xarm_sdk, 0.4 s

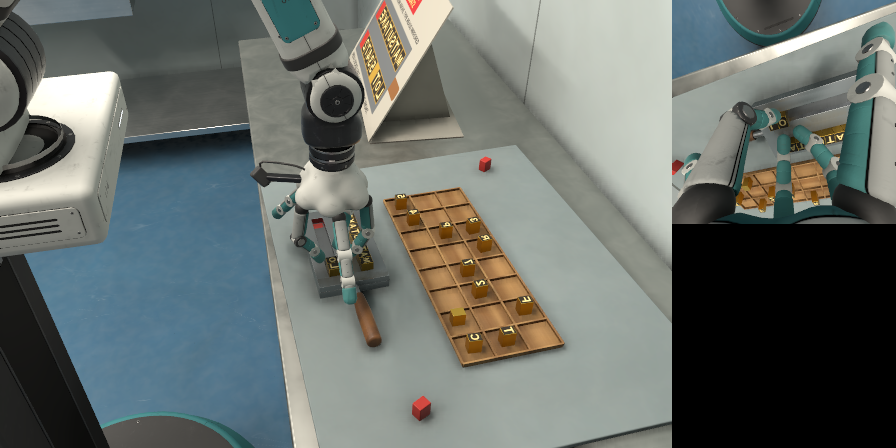R 440 -18 61, -4 -2 -100, 94 33 -5, 24, tips 0 -20 146, 108 -35 133, 12 16 147, -12 16 147, -113 -37 129. Base. Camera 345 -717 656, 11 78 -61, 98 -17 -4
arm.set_servo_cartesian([440.4, -17.9, 61.3, -177.4, 0.2, 109.5])
arm.set_gripper_position(131)
arm.move_thumb(0.0, -20.2, 146.3)
arm.move_index(108.4, -35.1, 133.3)
arm.move_middle(11.8, 16.2, 146.7)
arm.move_ring(-12.2, 16.3, 147.1)
arm.move_little(-112.5, -36.6, 129.2)
base.move(0.0, 0.0, 0.0)

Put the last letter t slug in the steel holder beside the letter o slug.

arm.set_servo_cartesian([476.5, -50.0, 75.0, -177.3, 0.2, 109.0])
arm.set_gripper_position(134)
arm.move_thumb(0.0, -20.3, 146.2)
arm.move_index(113.6, -36.8, 128.3)
arm.move_middle(11.9, 16.2, 146.8)
arm.move_ring(-12.3, 16.1, 147.1)
arm.move_little(-112.2, -36.4, 129.4)
base.move(-0.1, 0.1, 0.0)
